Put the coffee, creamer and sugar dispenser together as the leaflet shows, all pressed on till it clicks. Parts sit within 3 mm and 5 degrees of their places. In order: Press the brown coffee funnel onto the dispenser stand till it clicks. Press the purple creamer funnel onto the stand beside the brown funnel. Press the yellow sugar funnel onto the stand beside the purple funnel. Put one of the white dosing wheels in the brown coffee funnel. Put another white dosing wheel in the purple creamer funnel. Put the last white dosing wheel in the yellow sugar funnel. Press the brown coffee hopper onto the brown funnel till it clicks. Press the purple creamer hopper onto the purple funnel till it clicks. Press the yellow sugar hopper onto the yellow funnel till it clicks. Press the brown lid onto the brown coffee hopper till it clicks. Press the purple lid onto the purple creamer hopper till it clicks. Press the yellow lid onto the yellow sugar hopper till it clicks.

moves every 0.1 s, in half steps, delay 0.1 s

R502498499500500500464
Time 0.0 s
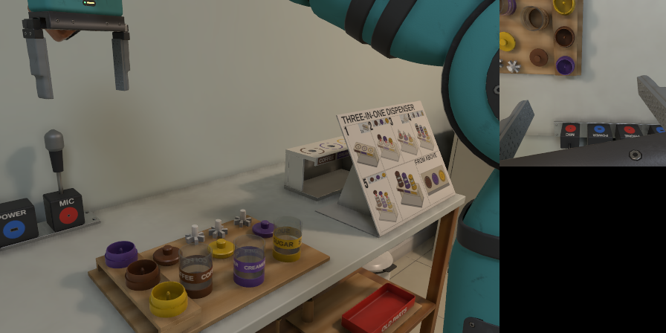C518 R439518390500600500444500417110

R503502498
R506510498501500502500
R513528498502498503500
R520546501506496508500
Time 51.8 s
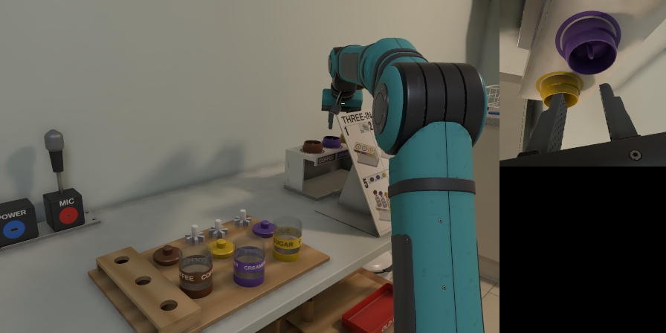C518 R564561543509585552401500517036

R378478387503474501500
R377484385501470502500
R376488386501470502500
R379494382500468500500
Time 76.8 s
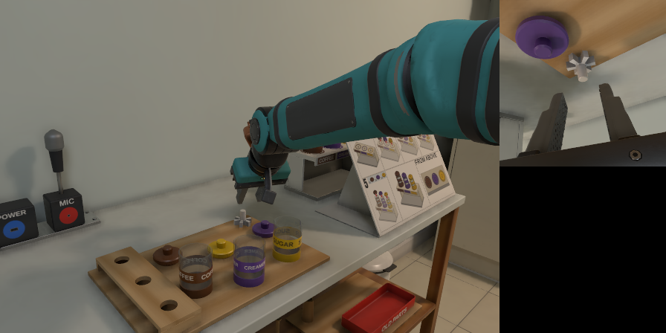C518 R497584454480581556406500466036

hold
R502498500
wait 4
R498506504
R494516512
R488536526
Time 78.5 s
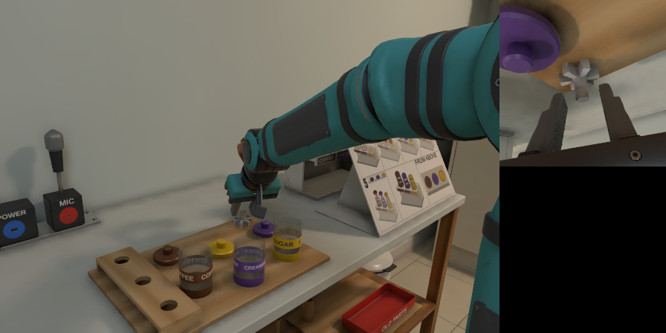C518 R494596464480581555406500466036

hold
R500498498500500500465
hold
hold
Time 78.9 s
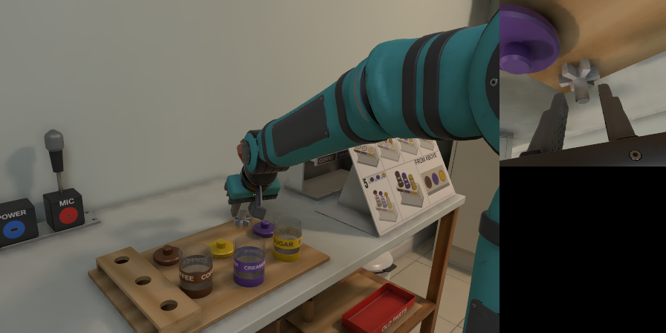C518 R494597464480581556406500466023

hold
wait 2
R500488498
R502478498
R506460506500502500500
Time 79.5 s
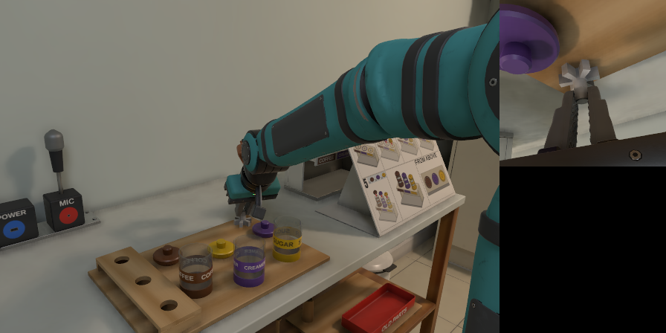C518 R493596464480581555406500466013

R514444516500504500500
R526428538500508500500
R539418559500512500500
R554412581502514500500
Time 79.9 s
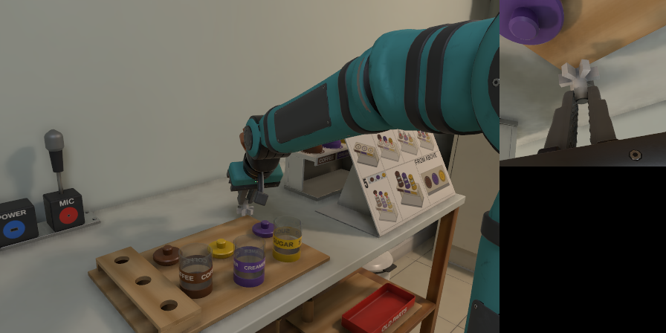C518 R496588467481581556405499468013

R566412596502518500500
R574414604502520498500
R579418608500522498500
R582420610500524498500
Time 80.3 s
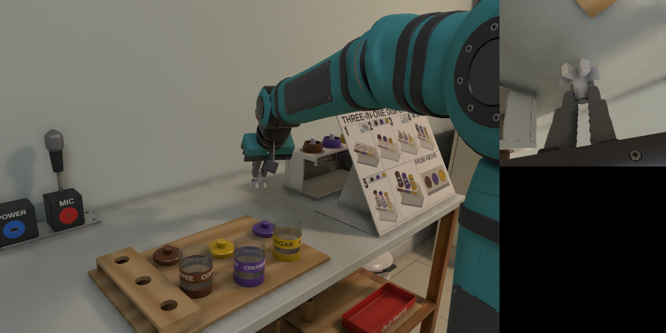C518 R505576482486581557403500477013

R584424612502526500500
R587426612502528500500
R587428611502528500500
R590430611502528500500
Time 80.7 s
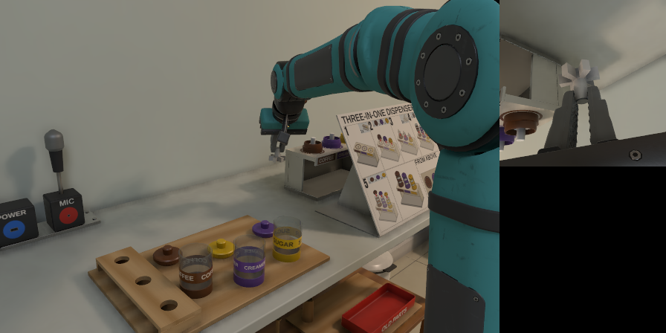C518 R517565499494581558401500490013

R590434610502528499500
R593438611502528499500
R596442610502526499500
R600450611501526497500
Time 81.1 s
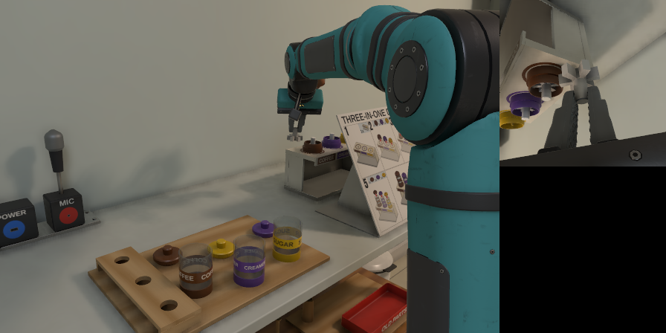C518 R531556516502581559400499504013

R602456610502526499500
R606468612502526499500
R608480611500524500500
R609498604500522500500
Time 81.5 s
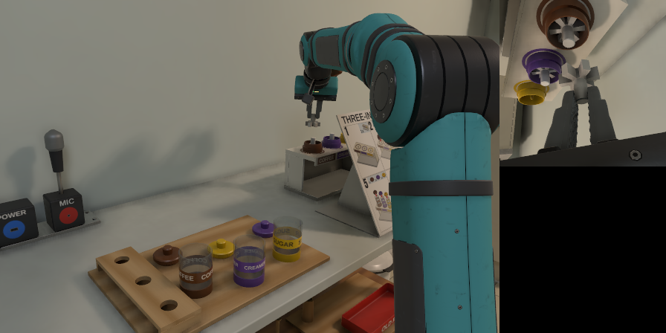C518 R546549533510581558401500517013

R608512598502520499500
R600524583502518499500
R591530571502514499500
R575528554502510499500
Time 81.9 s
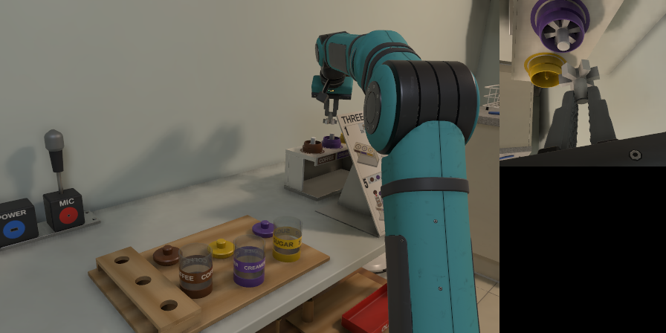C518 R562552548516581556404500527013

R561526542502508499500
R546516528
R532508518500504500500
hold
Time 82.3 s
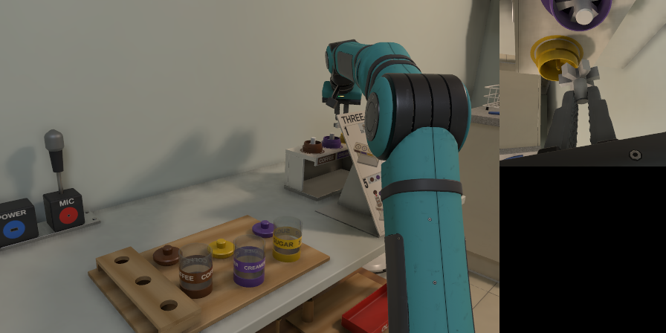C518 R571556555518581556405500531013

hold
R504498499
hold
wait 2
R510498500
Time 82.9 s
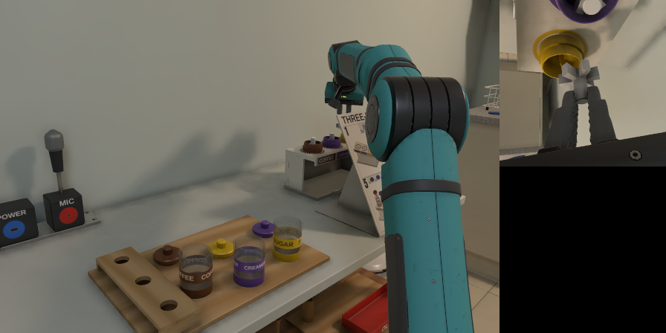C518 R573556556519581556405500532013

R521500501
R531508503
R537514504
R528522503
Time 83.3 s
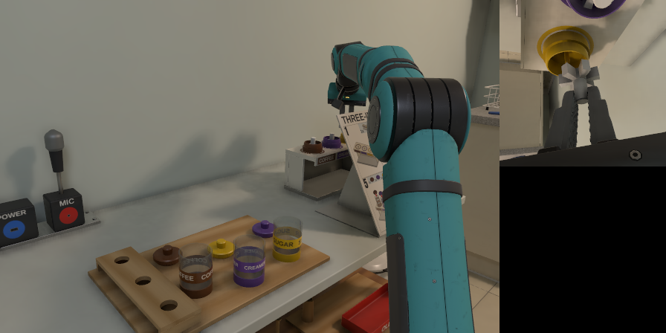C518 R575557556518581556405500532013

R518526501502500499500
R507530499
R503532497
R500530497
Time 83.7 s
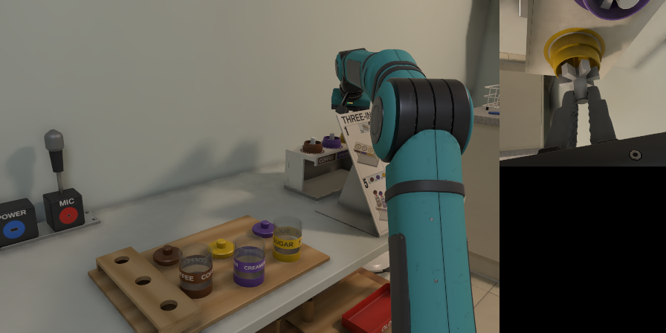C518 R578562557519581556405500532013

R500530497
R502526499
R502518499
R502506499
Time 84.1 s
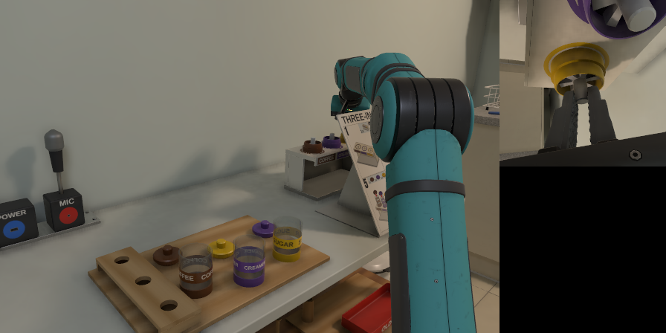C518 R578566557519581556405500532013

R500498497
hold
hold
R500498497500500500510
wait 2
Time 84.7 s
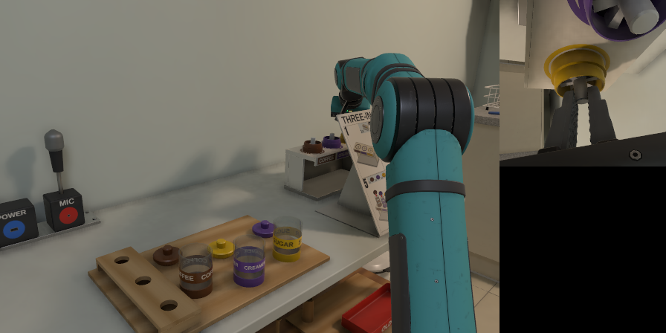C518 R578567557519581556405500532021

hold
R500494497
R499488493
R497480490
R487468477500498500500
R477460465
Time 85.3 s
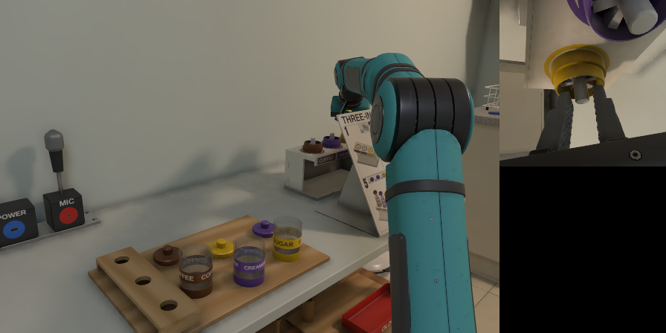C518 R578566557519581556405500532023

R455458444500494500500
R434460427500492500540
R415460409498488501540
R401462395498484501540
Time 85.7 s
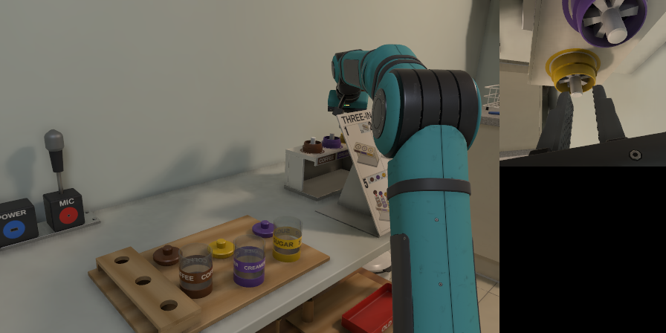C518 R573561551518581556404500530024

R395464386498482501528
R390466382498478501500
R389468380498478501500
R390470376498476501500
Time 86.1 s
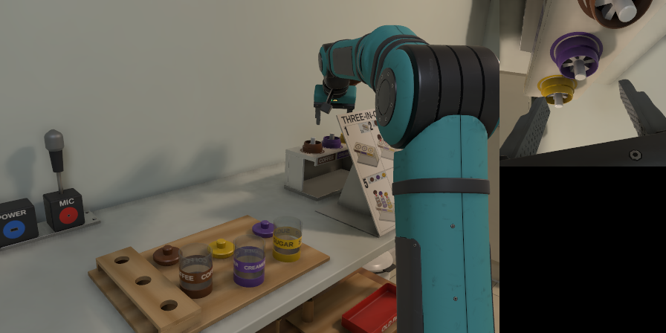C518 R558556535513581557402500521074

R390472375498476501500
R392474372498474501500
R394478373498472501500
R396480370498472501500
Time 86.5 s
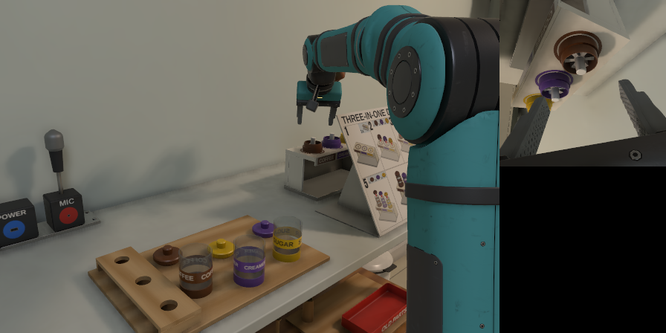C518 R541552517506581558400500509074

R399482367498472501500
R402484364498470501500
R405488360498470501500
R410494358498470501500
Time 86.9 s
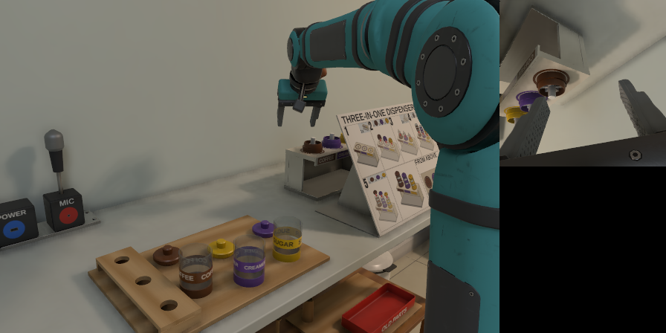C518 R525549498497582558400501495074

R414500355498470501500
R422504351498470500500
R430510348496470501500
R438516345496470501500
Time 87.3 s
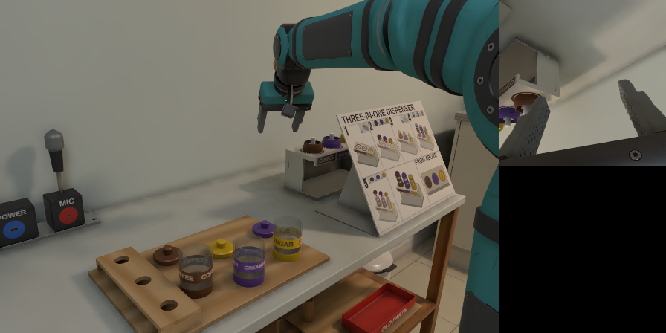C518 R512549477489582556402501479074

R446522343496470500500
R454528340498470500500
R461534341498470500500
R469540339498472502500
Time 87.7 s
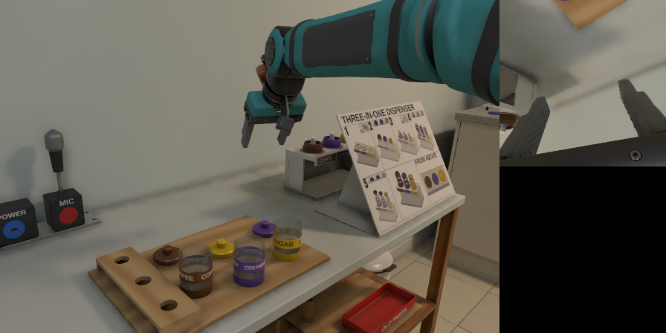C518 R503552454481583553406501465074

R473546340498474502500
R477550341498474502500
R474552343498476500500
R473552346498476500500
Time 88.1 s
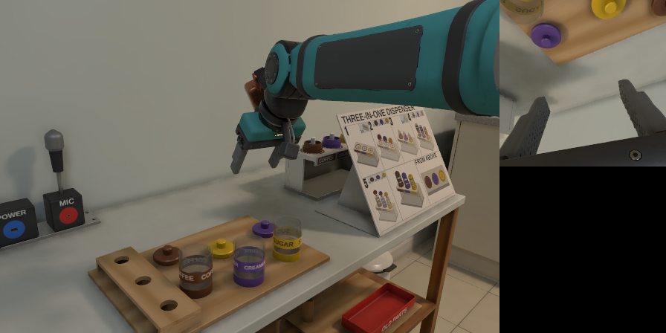C518 R499559430473583549412500452074

R464552350498478500500
R459552355498480500500
R453548370498482499500
R450544386498486499500
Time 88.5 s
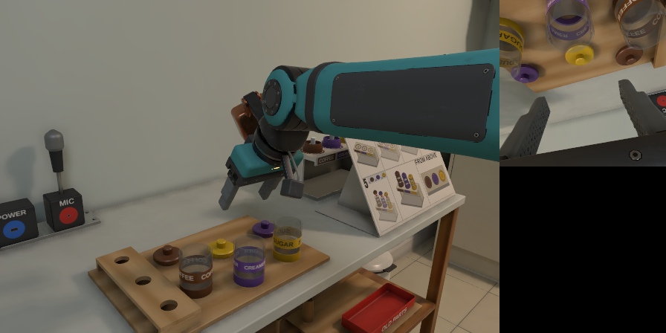C518 R494567407468583546419501442074

R452536407498488499500
R455528428497492501500
R465520449497494501500
R473514469
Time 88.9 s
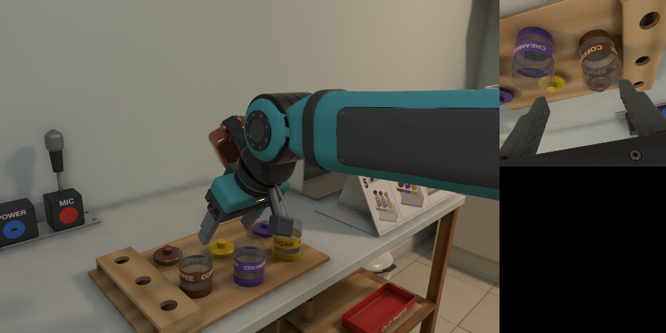C518 R486573392466583543423501437074

R485508482
R492502493500498500500
hold
hold
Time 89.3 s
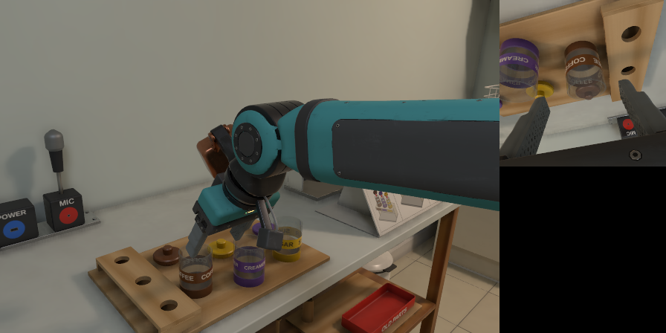C518 R483575388465584542424500436074

hold
hold
hold
R502500501
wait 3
R496506505
R491516512
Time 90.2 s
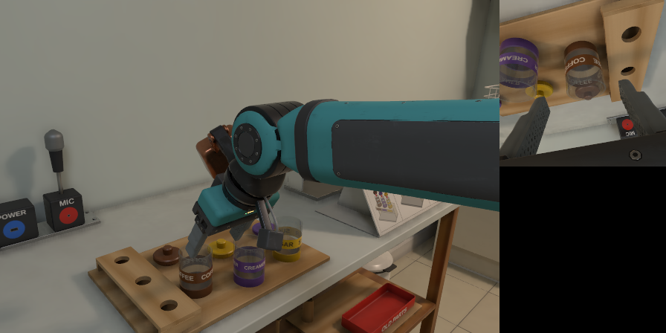C518 R483575388465584542424500435074

R480534524
R468550537
R460562547
R460568549
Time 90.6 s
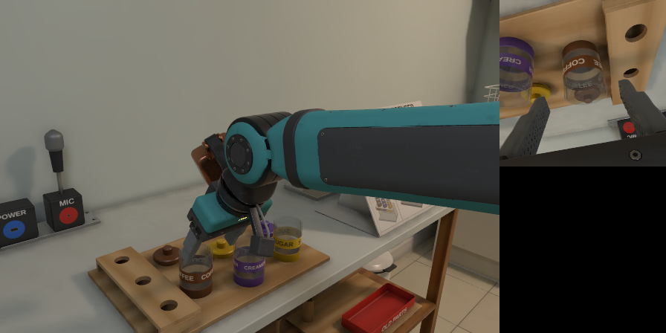C518 R480580391465584542424500435074

R464562544
R468552537
R476536527
R484526519
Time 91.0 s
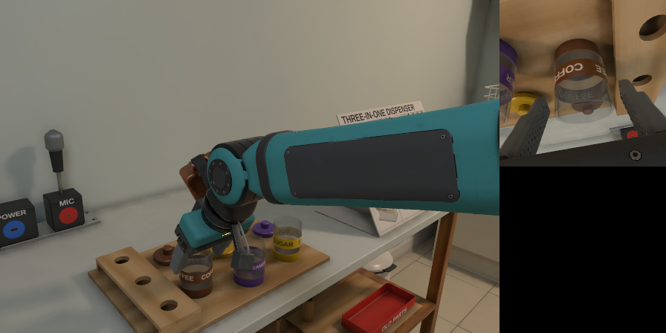C518 R474590398465584542424500435074

hold
hold
hold
hold
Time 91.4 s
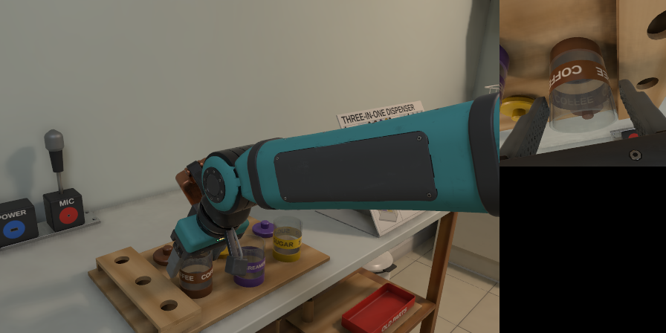C518 R472592400465584542424500435074

R503498499500500500460
R503498499500500500460
R501498498500500500460
R501498498500500500490
R501498498500500500490
R503498499500500500490
